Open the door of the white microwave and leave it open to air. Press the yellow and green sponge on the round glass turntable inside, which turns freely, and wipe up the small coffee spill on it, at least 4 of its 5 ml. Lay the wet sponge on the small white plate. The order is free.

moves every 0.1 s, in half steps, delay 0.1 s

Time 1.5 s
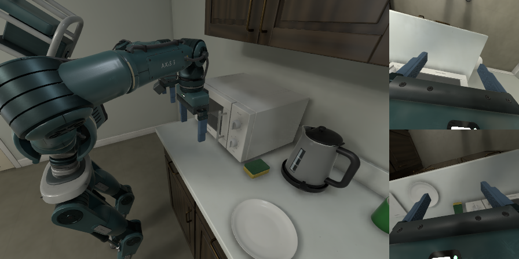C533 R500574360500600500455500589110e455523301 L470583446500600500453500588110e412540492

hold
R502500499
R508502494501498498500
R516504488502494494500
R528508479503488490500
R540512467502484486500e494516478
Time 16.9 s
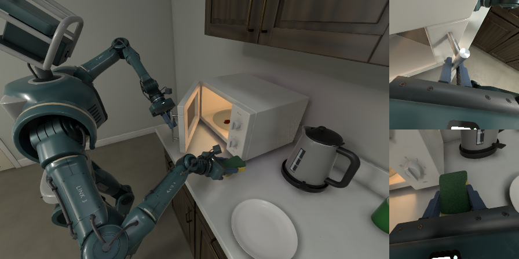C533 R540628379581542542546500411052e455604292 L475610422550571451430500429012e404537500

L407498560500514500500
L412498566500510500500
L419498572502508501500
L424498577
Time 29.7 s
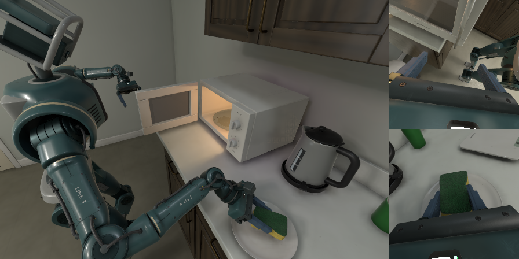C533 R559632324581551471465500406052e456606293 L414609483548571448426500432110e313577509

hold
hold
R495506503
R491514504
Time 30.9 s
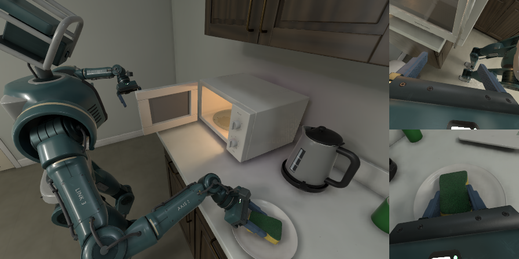C533 R557639324581551470465500406052e454608293 L414609483547571448426500432110e314577509

R500500500500500500530
hold
R500498500
hold
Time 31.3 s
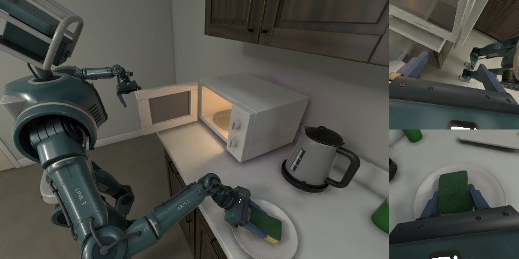C533 R557639324581551470465500406063e454608293 L414609483548571448426500432110e314577509

hold
hold
hold
hold
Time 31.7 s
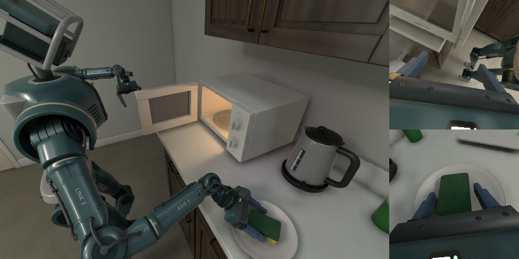C533 R557639324580551470465500406082e454608293 L414609483548571448426500432110e313577509

R500496500
R500488500e499502502
R500468500499500502500
R495446503501500504500
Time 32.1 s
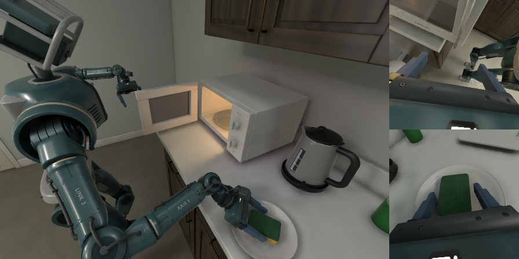C533 R557638324581551470465500406082e454608293 L414609483548571448426500432110e313577509

R491422504504500509500
R484410506506500516500
R483416508506500516500
R486440507505500514500
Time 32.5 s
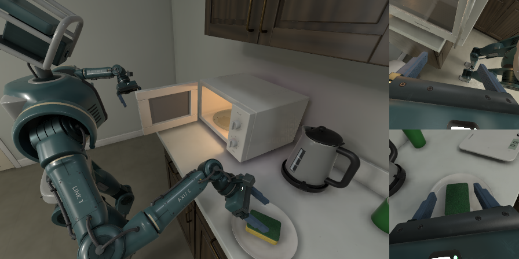C533 R556626324578556471465500406082e457601291 L414609483548571448426500432110e313577509

R491468504
R498488501501500502500
R500498500
hold
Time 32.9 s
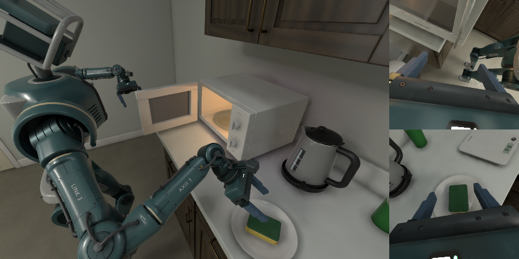C533 R553615326573563473466500406082e459598291 L414609483547571448426500432110e313577509

hold
hold
hold
hold
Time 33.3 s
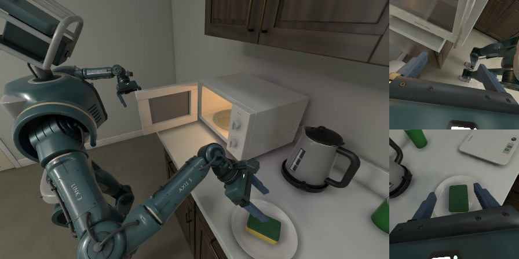C533 R553615326573563473466500406082e459598291 L414609483548571448426500432110e313577509

hold
hold
hold
hold
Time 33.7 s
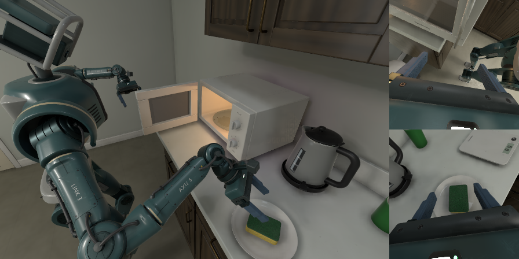C533 R553615326573563473466500406082e459598291 L414609483548571448426500432110e313577509

hold
hold
hold
hold
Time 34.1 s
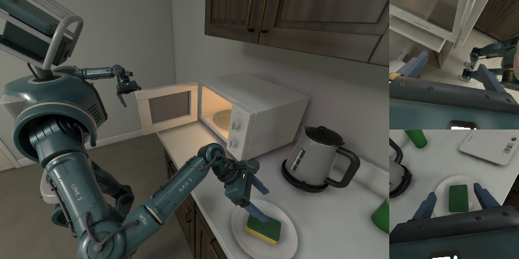C533 R553615326573563473466500406082e459598291 L414609483548571448426500432110e313577509

hold
hold
hold
hold
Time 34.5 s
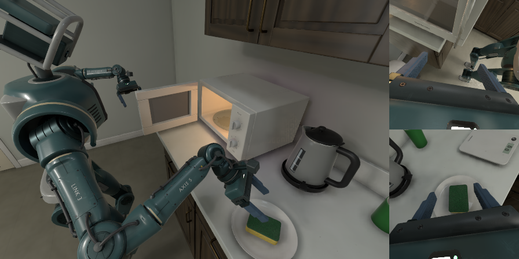C533 R553615326573563473466500406082e459598291 L414609483548571448426500432110e313577509

done
